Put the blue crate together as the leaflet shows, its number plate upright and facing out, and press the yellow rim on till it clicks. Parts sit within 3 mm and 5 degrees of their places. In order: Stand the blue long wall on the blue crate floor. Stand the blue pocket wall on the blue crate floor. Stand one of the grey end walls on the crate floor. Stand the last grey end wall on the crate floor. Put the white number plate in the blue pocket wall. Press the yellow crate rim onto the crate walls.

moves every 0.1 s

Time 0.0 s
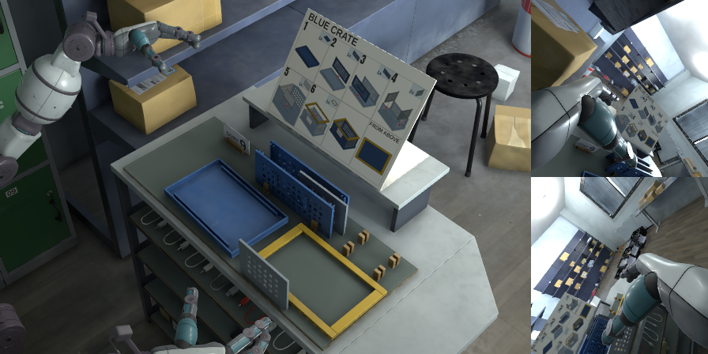C545 R482762428535515593591518463119t521486652i530630654m506630655e352827384 L441757622583518448447498415119t521513652i530370654m506370654e307831598

hold
B500498500
B501493500
B502485500
B503477500
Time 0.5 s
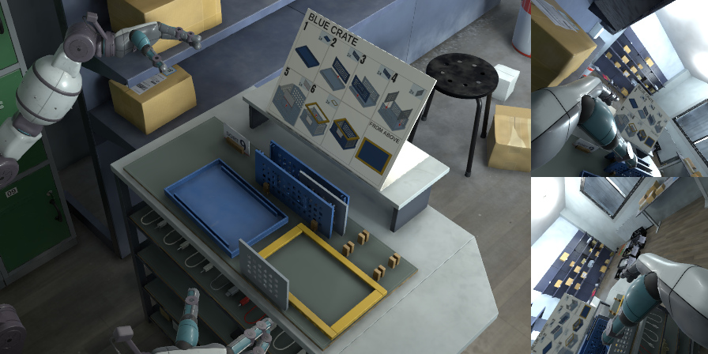C545 R483761427535516593591517463119t521486652i530630654m506630655e354827382 L442757621583517448447497415119t521513652i530370654m506370654e309831596

B504471499
B505467499
B505465499
B505464500
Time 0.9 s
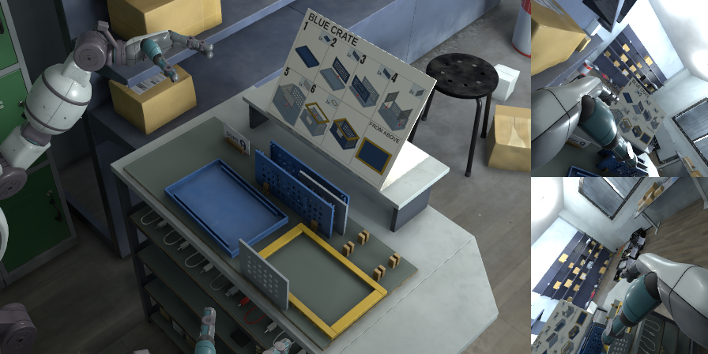C545 R490762417535515593591518463119t521486652i530630654m506630655e362827372 L450757611583518448447498415119t521513652i530370654m506370654e317831587

B505466500
B505470500
B504475500
B502481500
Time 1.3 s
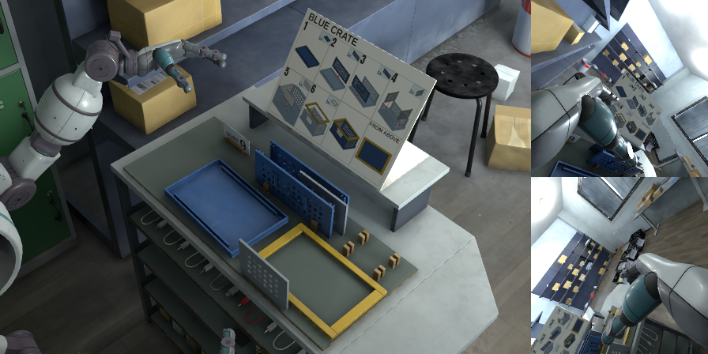C545 R500762406535515593591518463119t521486652i530630654m506630655e370827362 L460757600583518448447498415119t521513652i530370654m506370654e325831577

B501489500
hold
hold
hold
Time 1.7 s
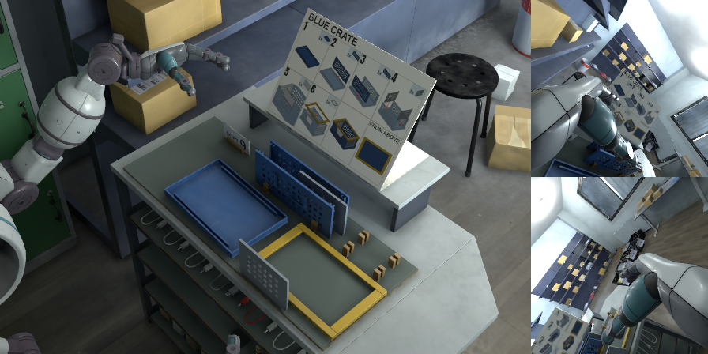C545 R501762404535515593591518463119t521486652i530630654m506630655e372827360 L461757598583518448447498415119t521513652i530370654m506370654e327831575

hold
hold
hold
R500496500e498494496 L500495500e500496501
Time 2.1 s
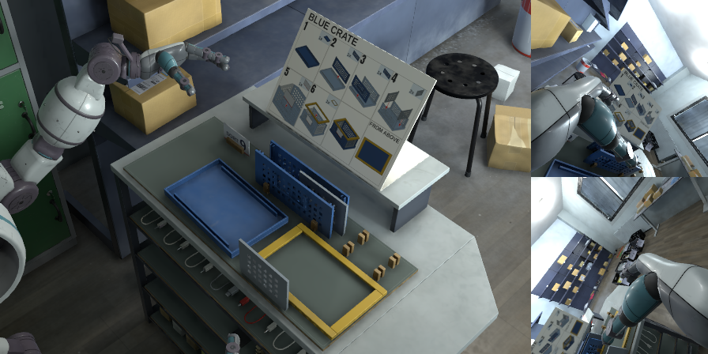C545 R501762404535515593591518463119t521486652i530630654m506630655e372827360 L461757598583518448447498415119t521513652i530370654m506370654e327831575

R500488501e496485492 L499487501e500488501
R499478500500500499500e496475490 L499476500501500499500e499478502
R499472499e498471490 L500470499e500473502
R500469499e500470490 L500467499e501471503
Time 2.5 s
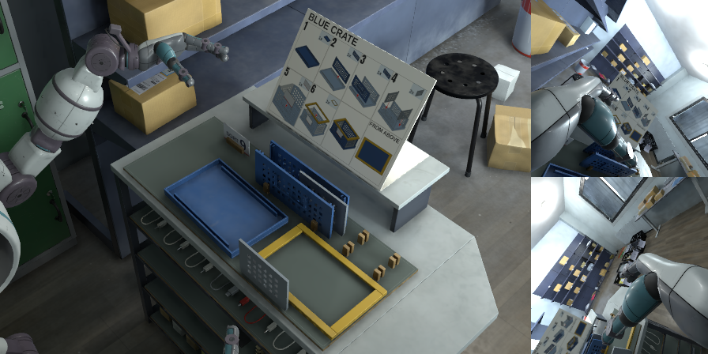C545 R501754404535515593591517463119t521486652i530630654m506630655e371819356 L461748598584517448447499415119t521513652i530370654m506370654e327823576

R500471500e501472493 L500470500500500500500e501472501
R500474500501500500500e499475496 L500474501e498473499
R500477500e498476498 L500478500500500500500e497474497
R500478500e498476498 L500478500e496474496
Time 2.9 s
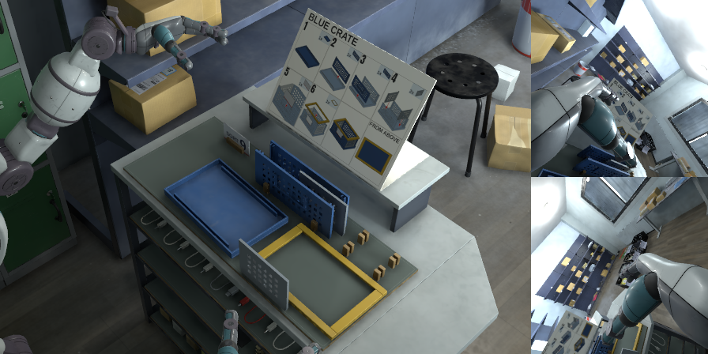C545 R501743404535514593591517463119t521486652i530630654m506630655e371808354 L461737598584517448447499415119t521513652i530370654m506370654e327812576

R500481500e497477499 L500481499e494474494
R500485500499500500500e495478500 L500487500e491475492
R500494500499500501500e493482500 L500498500499500502500e490481491
R500501501e495490498 L501506501e493492494
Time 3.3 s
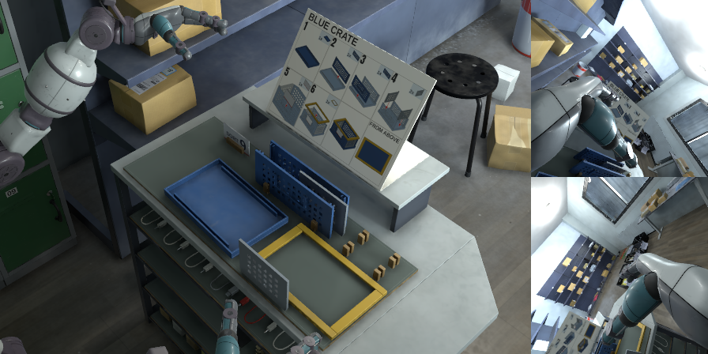C545 R501736404535514593591517463119t521486652i530630654m506630655e370799354 L461731598584517448447499415119t521513652i530370654m506370654e324802573

Re497497498
hold
hold
R500499499
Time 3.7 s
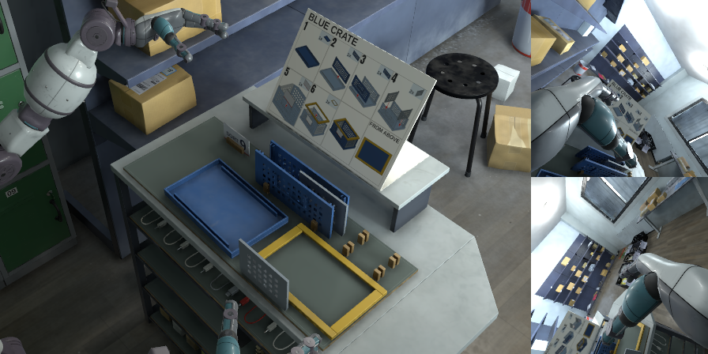C545 R501737404535515593591518463119t521486652i530630654m506630655e369798353 L461733598583518448447497415119t521513652i530370654m506370654e324802572

R500500500499500500500t500501500i500499500m500499500 L499499500t500499500i500501500m500501500
R498503507497499500500t500504501i500496501m500495500 L497502499502500500500t500496501i500504501m500505500
R495506516495497499500t500508501i500492501m500492500 L495506499504500501500t500492501i500508501m500508500
R492511527492494498500t500510501i500490501m500490500 L491512498506501503500t500490501i500510501m500510500
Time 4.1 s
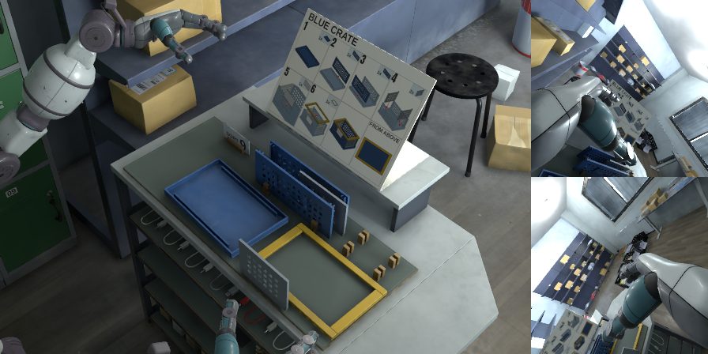C545 R501739406534517593592517463118t521489652i530627654m506627654e368798353 L460734598583519448447499415118t522511653i530373654m506373654e322802572

R489515537490492497500t500511500i500490500m500489500 L488515498508501504500t500489500i500510500m500511500
R488519544487491497500t500511500i500490500m500489500 L485520497511501505500t500489500i500510500m500511500
R487521548486490496500t500511500i500490500m500489500 L483524496513501505500t500489500i500510500m500511500
R486521550485490496500t500511500i500489500m500489500 L481525495514501505500t500489500i500511500m500511500
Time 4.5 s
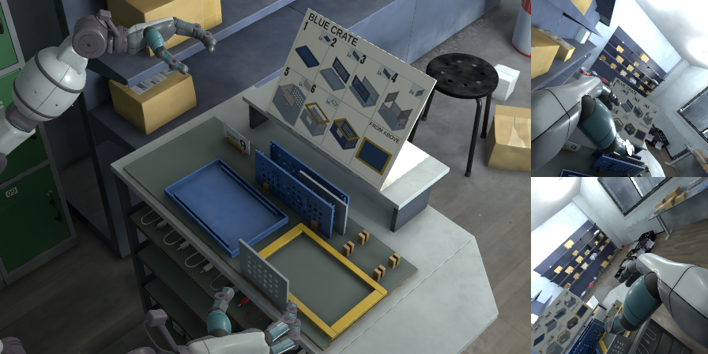C545 R495747423523532592596506473087t522504653i530612655m506612654e368797351 L454742597581532451446508416087t522496653i530389655m506388654e312802574

R485523551485489496500t500511500i500489500m500489500 L481527494514502506500t500489500i500511500m500511500
R485522551485489496500t500511500i500490500m500489500 L481526494514502506500t500489500i500510500m500511500
R486522551485489497500t500510500i500490500m500489500 L481527495514501506500t500490500i500510500m500511500
R486522551485490497500t500509500i500489500m500489500 L481527495514501506500t500491500i500511500m500511500
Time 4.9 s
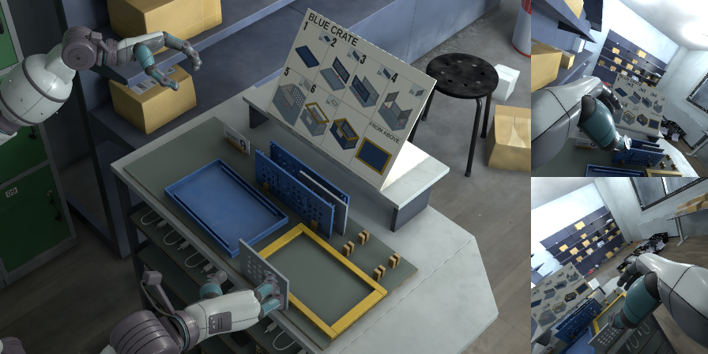C545 R488757444512550586599496488061t522517653i530598655m506598655e373795349 L446754594577548458444519420061t522483653i530402655m506402655e299801575

R486522551485490496500t500509500i500489500m500488500 L481527495514502506500t500491500i500511500m500512500
R485522551485489496500t500509500i500494500m500495500e529499505 L481527495514502506500t500491500i500511500m500512500
R486522551485489496500t500503500i500495500m500495500e534499507 L481528494514502506500t500491500i500506500m500505500
R486522552485489497500t500502500 L481528494514501506500t500492500i500506500m500505500
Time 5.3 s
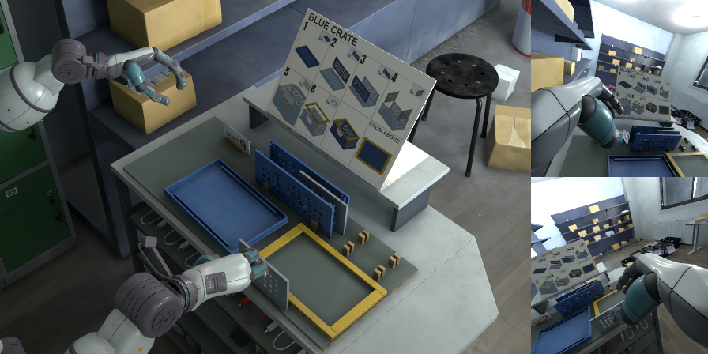C545 R481767464504566575599490504041t522527653i530588655m506589655e384795351 L438766592571562467440530426037t522472653i530415655m506415655e286799575

R486522552485490497500m500499500 L482528494514501506500t500496499i500506499m500503499
R485522552485490496500t500507499i500494499m500498499 L482527494514501506500t500501500i500502500m500501500
R485522552485489496500t500502500i500500499m500499500 L481528494514502506500t500499500m500501500
R485522552485489496500t500503500i500498500 L481528494514502506500t500494499i500504499m500502500
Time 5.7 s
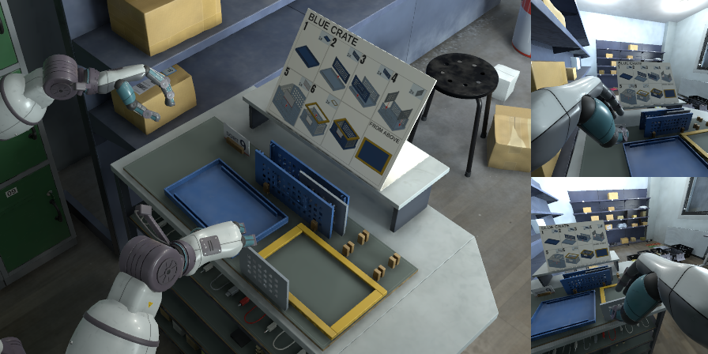C545 R475777484498581559597487521034t522531653i530583654m506586654e401795359 L431778590565573479436538433031t522469653i530418655m506417654e275798573

R485522553486489497500t500499500i500503500 L481527494514502506500t501484496i500510497m500505498
R485523553486490497500 L482528494513501506500t500499500i500499500m499500500
R485523553485490496500 L481528494513501506500m500498500
R485523553485489496500 L481528494514501506500m500497501
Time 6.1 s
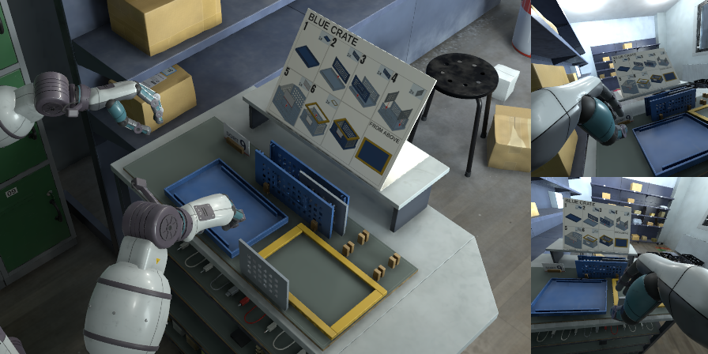C545 R468787505496591541592487537036t522530653i530586654m506586655e415798376 L423789588558581493431544442023t522463652i530420654m505419654e265797569

R484523553485489497500 L481529494514502506500
R484523553485489497500 L481530493514502506500
R484523554486490496500 L482529493514501506500
R484523554486490496500 L482529494513501506500
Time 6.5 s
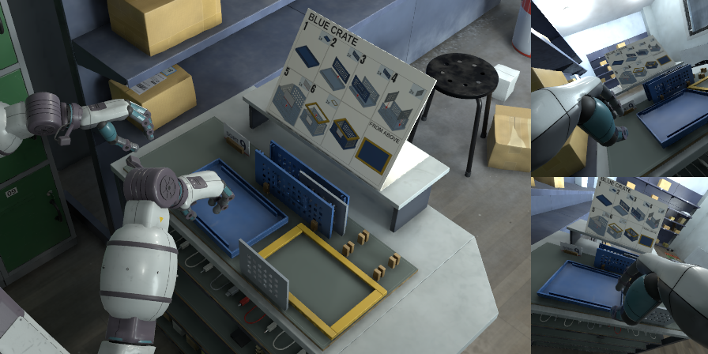C545 R462796522496597523586492551036t522530653i530586654m506586655e425800399 L416800586552585507427548452028t522466653i530418655m506418654e257796562

R484524552486490496500 L483529494512501505500
R487524546487491497500 L486528495510501504500
R489525537490492498500 L490525496507501503500
R493521523494495498500 L495519498504501502500
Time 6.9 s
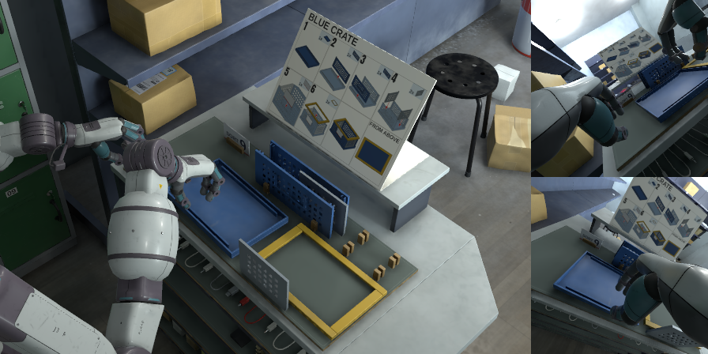C545 R455808543499600502577499564036t522530653i530586654m506586655e429800420 L409812585546587520423550461028t522466653i530418655m506418654e251797555

R497517510 L498513499502500501500
R499510502e500500498 L500506499
Re501499497
R500500500500500500500
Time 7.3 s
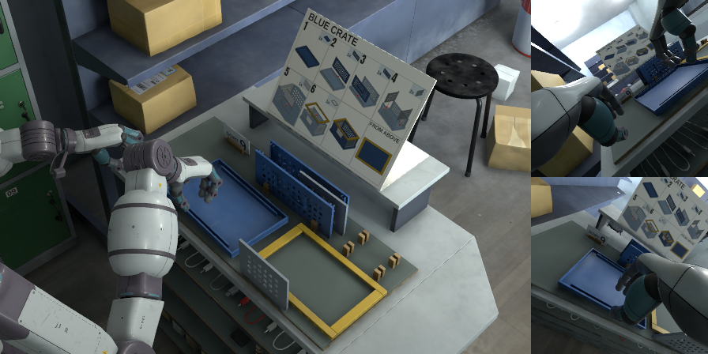C545 R454812545501600500576499565036t522530653i530586654m506586655e429800421 L409816584545587522422550462028t522466653i530418655m506418654e250797553

L500500501
hold
hold
R500509501
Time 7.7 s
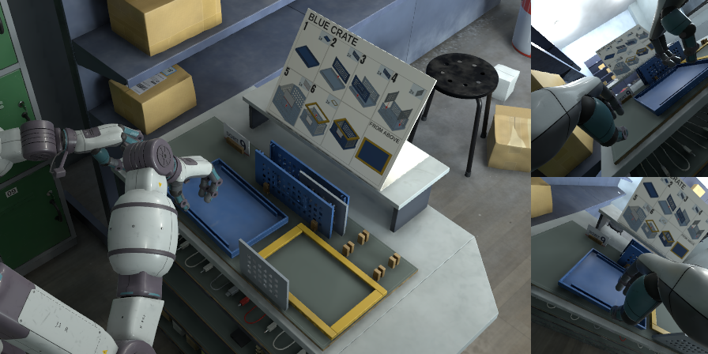C545 R454812545501600500576500565036t522530653i530586654m506586655e429800421 L409816585545587522422550462028t522466653i530418655m506418654e250797553

R500518502
R499529503500500501500
R500531504
R500531503
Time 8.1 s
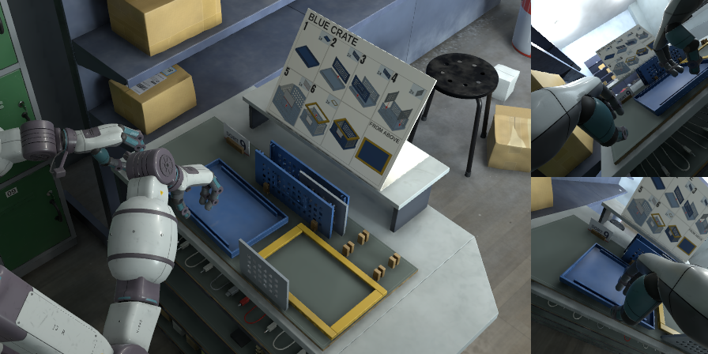C545 R454822546500600499576501565036t522530653i530586654m506586655e425802420 L409816585545587522422550462028t522466653i530418655m506418654e250797553

R499525502501499500500
R498517499
R495512496501500500500
R492506494
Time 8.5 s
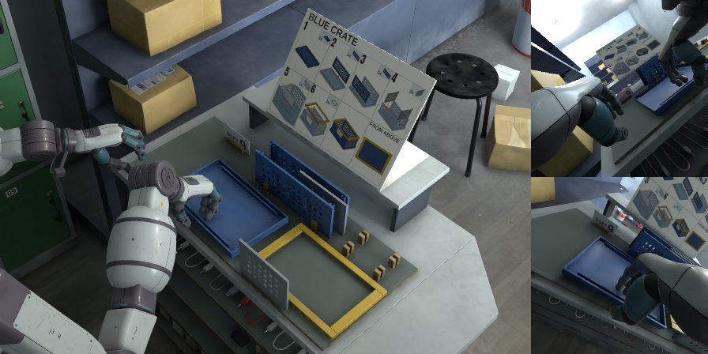C545 R453830546500600500575500566036t522530653i530586654m506586655e423804418 L409816585545587522422550462028t522466653i530418655m506418654e250797553

R490502492
R491496493
R493492494e502498495
R498482498
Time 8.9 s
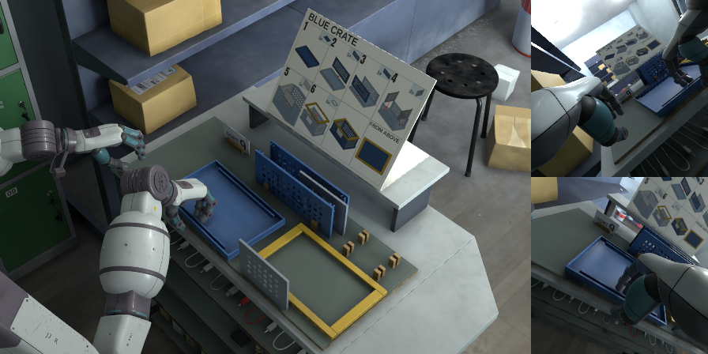C545 R450829544500600501575500566037t522530653i530587654m506586655e421804415 L409816585545587522422550462028t522466653i530418655m506418654e250797553

R501474500
R502475501
R501482501
R501490501
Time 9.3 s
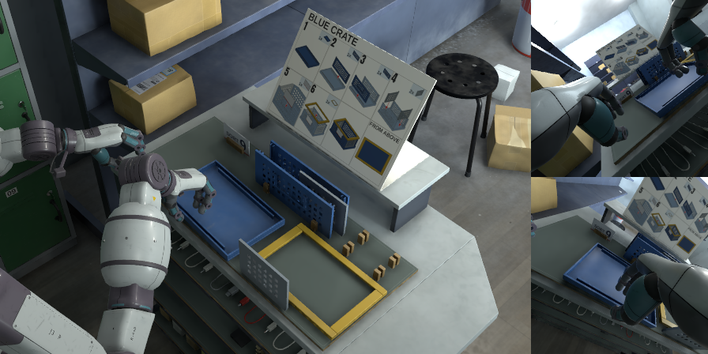C545 R450820544500600501575500566036t522530653i530587654m506586655e424803417 L409816585545587522422550462028t522466653i530418655m506418654e250797553

hold
hold
hold
R501499496501500499500t500503501i500498501m500496500 L508498500499500500500t500497500i500503500m500503500e509502508
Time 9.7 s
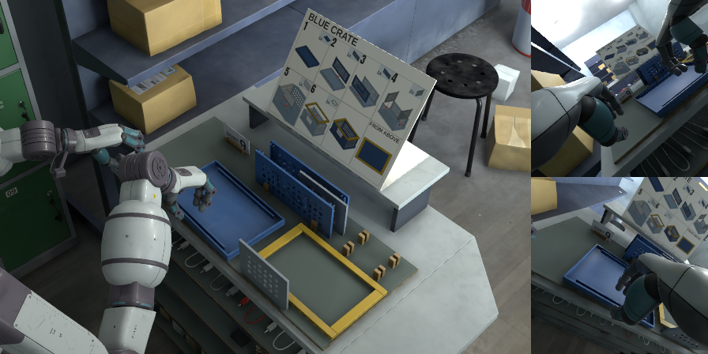C545 R450819544500600501575500566036t522530653i530587654m506586655e424803418 L409816585545587522422550462028t522466653i530418655m506418654e250797553

R502496490501499498500t500504501i500496501 L518496499497499501500i500502500m500501500e521506511
R504494484502498498500t499500500i500499500m500499500 L531492497495499502500t501490498i500507498m500503499e537513513
R506491480504498497500t500506499i500495499m500497500 L541489496493498502500t500499500i500501500m500501500e550517512
R506492473505497496500t500501500i500498500m500499500 L549489495492498503500t500496499i500503499m500501500
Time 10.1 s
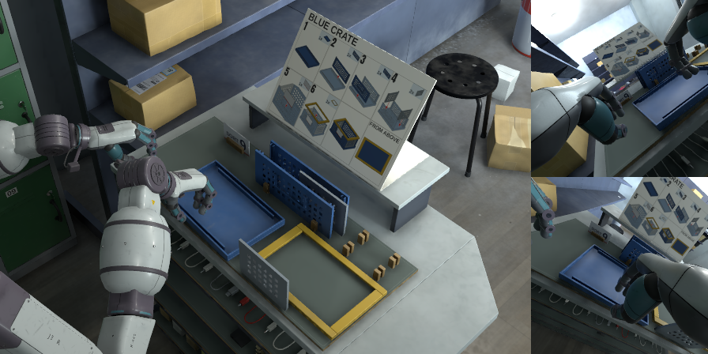C545 R452817539503600504574496567031t521532653i530584655m506583655e425802410 L419813584543589517422546458018t522459652i530423654m506420654e263802557

R507489469505497495500m500499500 L554487495491498503500t499504501i500498501m500499501
R508487465505496495500t500499500e502487451 L555485495491498503500t499500500i500501500m500500501
R508487464506496495500e501484448 L555487495491497503500t500495499i500503499m500502499
R508486463506496495500e499482446 L556486495491497502500t500502501i500499501m500501500
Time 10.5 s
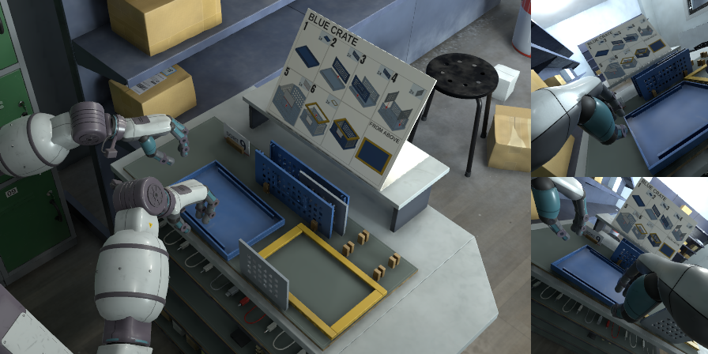C545 R455812526510599511570485570028t521534653i530582655m506582655e426797391 L441808582539592507422537450018t521460652i530423654m506420654e291808561

R507487463506497495500e497481447 L556487494491498502500t500503501i500498501
R508486464506496495500e496478447 L555486495491498503500
R508487464506496495500e495475446 L555487496491498503500
R509487464506496495500e494471446 L555486495491497502500
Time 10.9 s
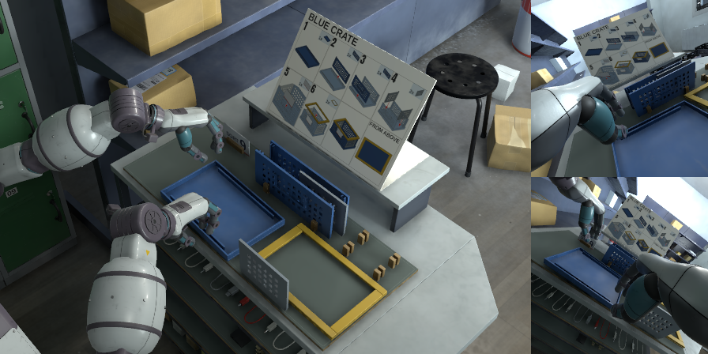C545 R459806512516597520565474572028t521534653i530582655m506582655e424789370 L464803580536593496422527443022t521463653i530421655m506421654e319808562

R508488463506497495500e493467446 L555487495491497502500
R508487463506496494500 L555486495491497502500
R508487464506496494500 L555486495492498503500e558479505
R509487464506496495500 L555487495492498503500e553472516
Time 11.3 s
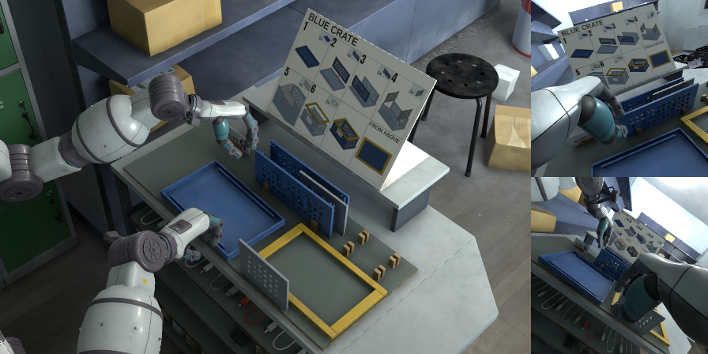C545 R463801499522593528559464572028t521534653i530582655m506582655e422775349 L483799578533593486423518438022t521463653i530421655m506421654e345802561

R508488465506497495500 L555487496491497502500e549465524
R508490467506497495500 L555488496491497502500e547462523
R507493470505497496500 L553488496492497502500e544457525
R506499475504497496500 L548492497492498502500e539460519
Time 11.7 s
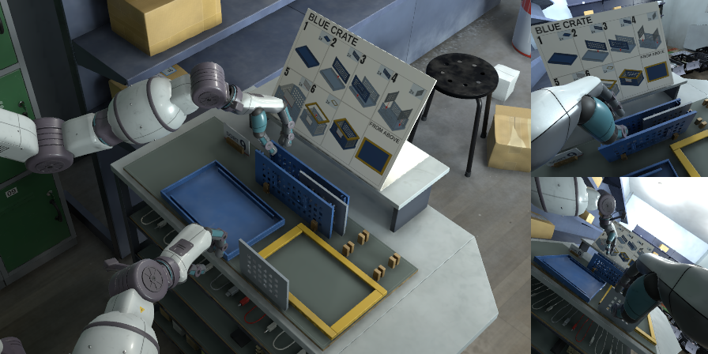C545 R467796484527589538552454571028t521534653i530582655m506582655e418758332 L508793576529592475425505434022t521463653i530421655m506421654e365787571

R504504482503498497500 L540499499493498501500e531467513
R502509490502499499500 L525508499e517481508
R501507496 L511511501498499500500e505491507
R501505499 L502509502e498498504
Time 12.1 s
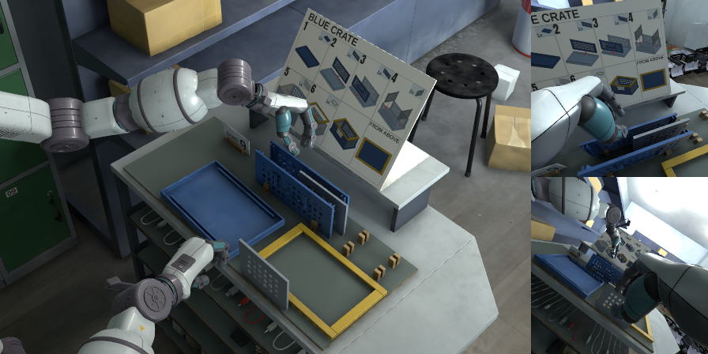C545 R468798479528587541550450571028t521534653i530582655m506582655e413754327 L520794575528591469426500433022t521463653i530421655m506421654e373777575

hold
hold
R500500500
hold
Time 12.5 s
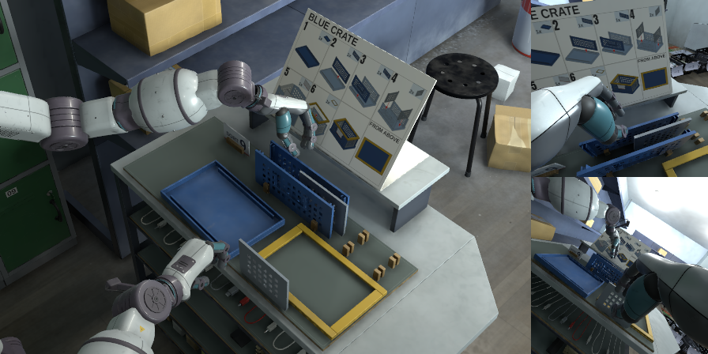C545 R468798479528587541550450571028t521534653i530582655m506582655e413754327 L520796575528591469426499432022t521463653i530421655m506421654e373777576

L500503499
L499509497500500499500
L499516496
L499521497
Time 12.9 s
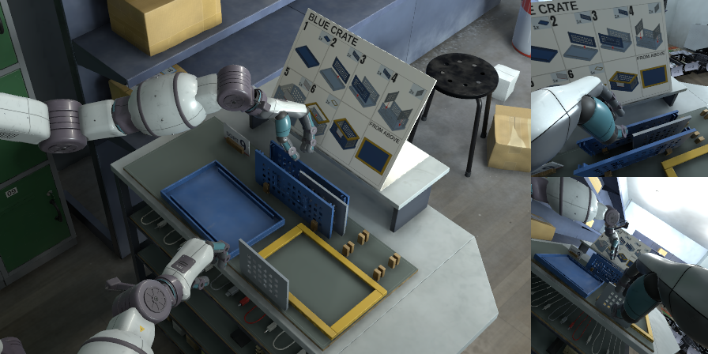C545 R468798479528587541550450571028t521534653i530582655m506582655e413754327 L519799574529590469426500432022t521463653i530421655m506421654e372779575

L500523498
L500525500
L500521500
L500516500
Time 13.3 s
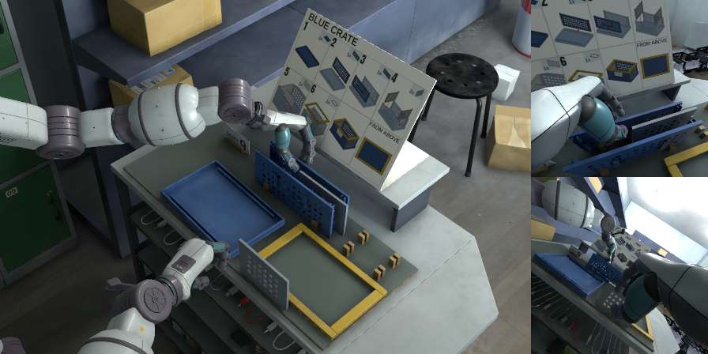C545 R468798479528587541550450571028t521534653i530582655m506582655e413754327 L519808574529591469426500432022t521463653i530421655m506421654e371781573

L500509500
hold
hold
hold
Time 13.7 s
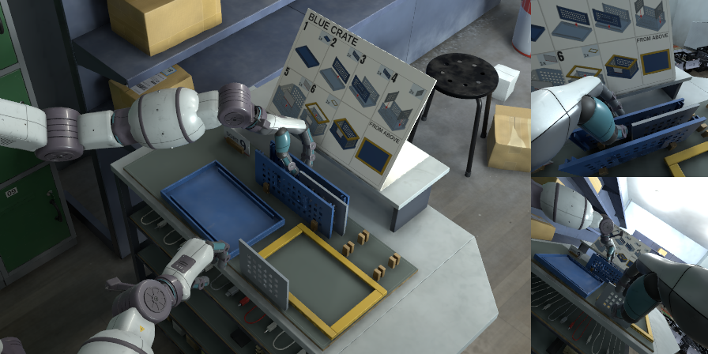C545 R468798479528587541550450571028t521534653i530582655m506582655e413754327 L519810574529590469426500432022t521463653i530421655m506421654e370782572

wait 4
L500500501t501490499i501509497m500506499
hold
Lt501490499i500509497m500507499
Lt501490498i500508497m500507498
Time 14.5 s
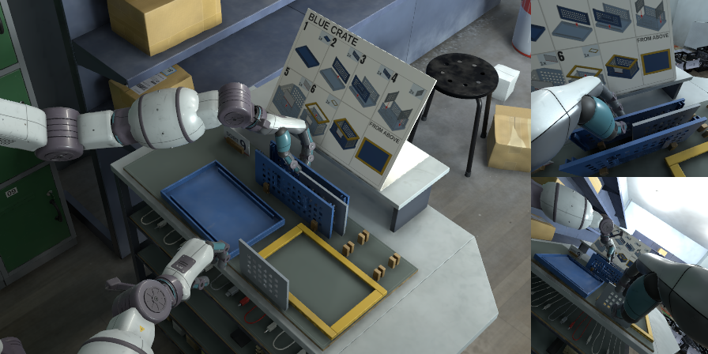C545 R468798479528587541550450571028t521534653i530582655m506582655e413754327 L519810574529590469426500432005t522454653i530430652m506427653e370782572

Lt501489497i499508497m500507498
Lt501487497i499508497m500507498
Lt501486496i499508497m501507498
Lt501485495i500509496m501508496
hold
Lm500509495
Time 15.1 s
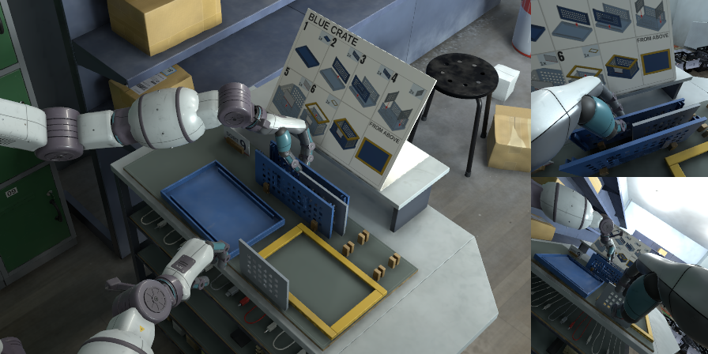C545 R468798479528587541550450571028t521534653i530582655m506582655e413754327 L519810574529590469426500432001t522452653i530431652m506431653e370782572

hold
hold
L499491500
L500481500501499500500
L501469501e505490507
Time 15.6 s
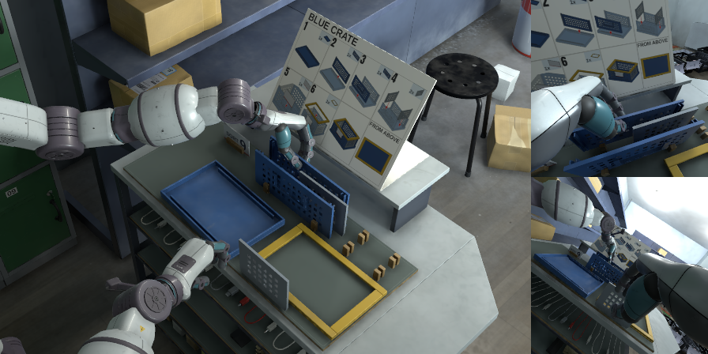C545 R468798479528587541550450571028t521534653i530582655m506582655e413754327 L520806574529591470427501432001t522452653i530431652m506431653e370782573

L502464501500499500500e508487508
L502459503e510485509
L503457503e511485508
L503455502e512483508
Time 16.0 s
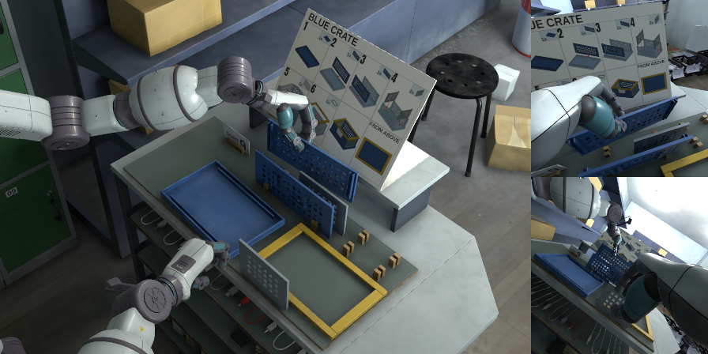C545 R468798479528587541550450571028t521534653i530582655m506582655e413754327 L520789575530591470427501431000t523452653i530431652m506432652e374776576

L501453500e512483507
L497452499e510483508
L491456498
L475473498501501501500
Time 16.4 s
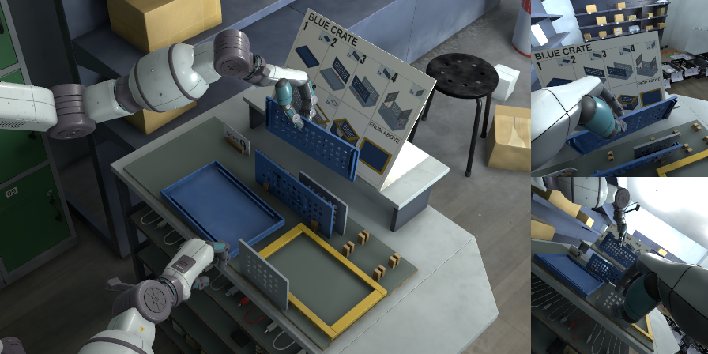C545 R468798479528587541550450571028t521534653i530582655m506582655e413754327 L518771575530591470427501431000t523452653i530431652m506433652e377770579

L457491496502501502500
L446507495503502503500
L444508495503502503500e459518516
L444510494502502503500e458516516
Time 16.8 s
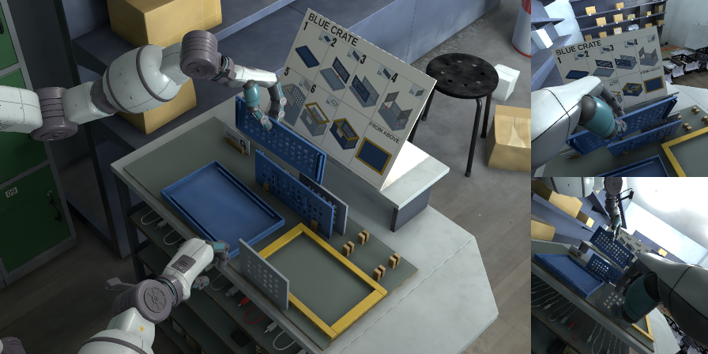C545 R468798479528587541550450571028t521534653i530582655m506582655e413754327 L500772573527593473426502433000t523452653i530431652m506433652e364776584

L446512494502502503500e458515515
L452519496502502503500
L461524500502502503500
L476531503
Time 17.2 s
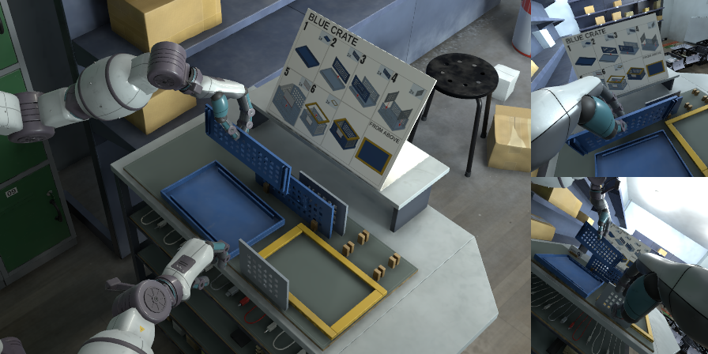C545 R468798479528587541550450571028t521534653i530582655m506582655e413754327 L479780571523594476424502434000t523452653i530431652m506433652e348782589

L491535506500501502500
L502535507
L507532507
L507525505
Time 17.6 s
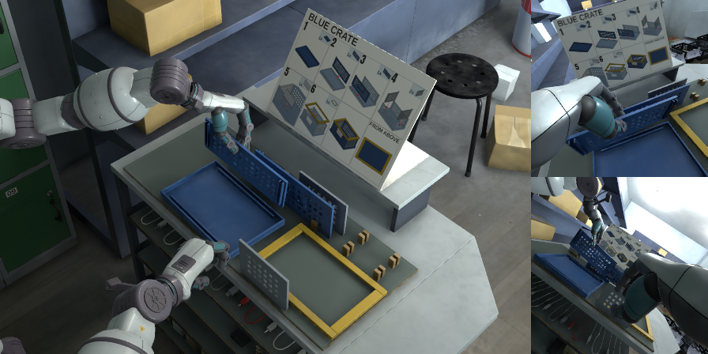C545 R468798479528587541550450571028t521534653i530582655m506582655e413754327 L479793574522595476424501435000t523452653i530431652m506433652e342786587

L505517504
L502508502
L500504501
hold
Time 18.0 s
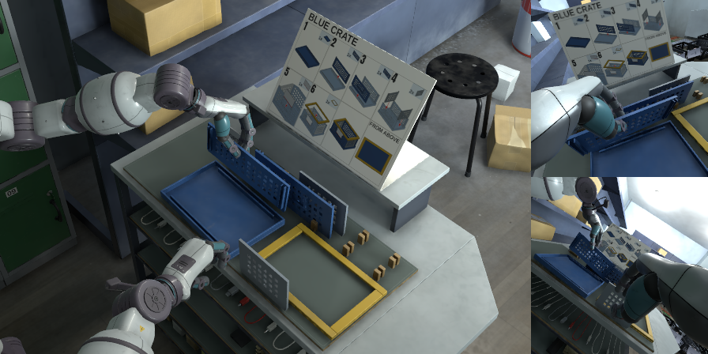C545 R468798479528587541550450571028t521534653i530582655m506582655e413754327 L481797575522595476424501435000t523452653i530431652m506433652e341788586

hold
L500500501498502500500
L501500501497504500500
L501500503495506501500
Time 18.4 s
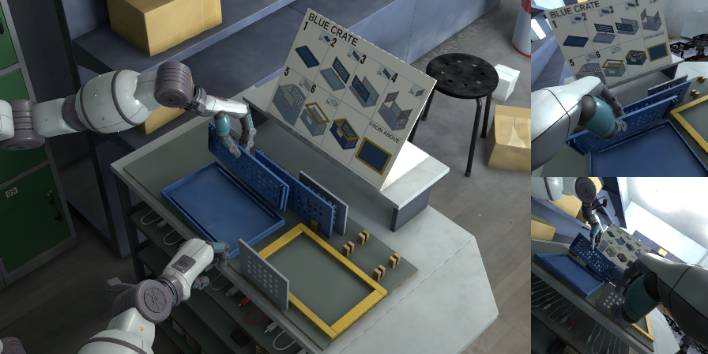C545 R468798479528587541550450571028t521534653i530582655m506582655e413754327 L481797575521594472422499438000t523452653i530431652m506433652e341787587

L502501502495507501500
L501501503495507501500
L501500501496505500500e499495506
hold
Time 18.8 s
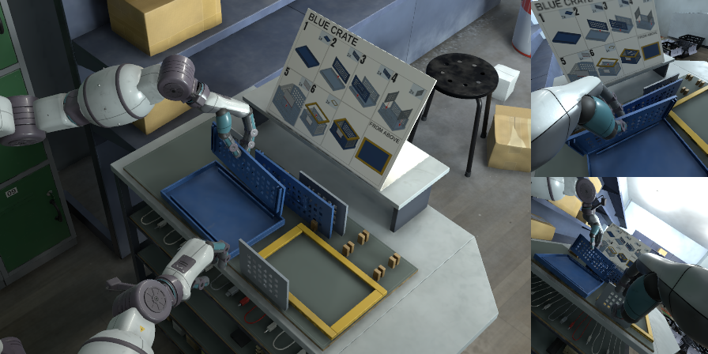C545 R468798479528587541550450571028t521534653i530582655m506582655e413754327 L481798575517592465417494445000t523452653i530431652m506433652e341785589

L500499501
hold
hold
hold
L499504500
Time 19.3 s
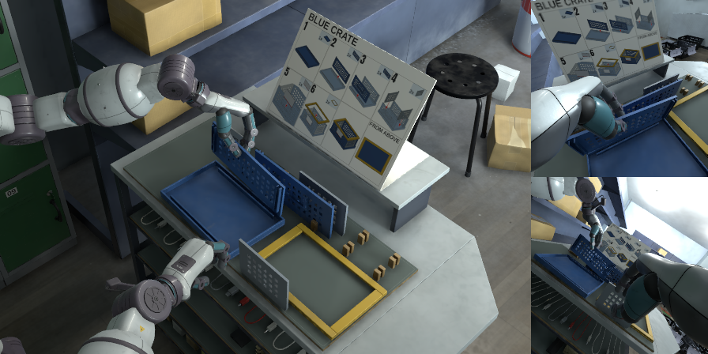C545 R468798479528587541550450571028t521534653i530582655m506582655e413754327 L481798575517592465417494444000t523452653i530431652m506433652e341785589

L499508500500501500500
L499509500
L501506500
L501503501
